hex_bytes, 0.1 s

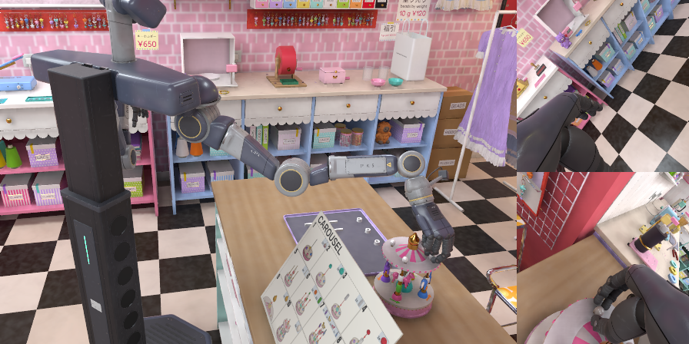R 464 686 939, 0 100 0, 47 0 -88, 13, tips 15 33 124, 23 61 125, 6 60 125, -10 40 66, -21 39 60. L -466 640 1750, 0 100 -1, -16 -1 -99, 96, tips 15 12 123, 21 -106 124, 4 -106 125, -13 -107 122, -28 -104 102. Base. Camera 858, 1 44 90, 100 -3 0

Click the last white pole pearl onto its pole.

800800800800800800F1580180D8008007F08008007ED800800800800800800800800800800800800800000800800800800800800800800800800800800800800800800800800
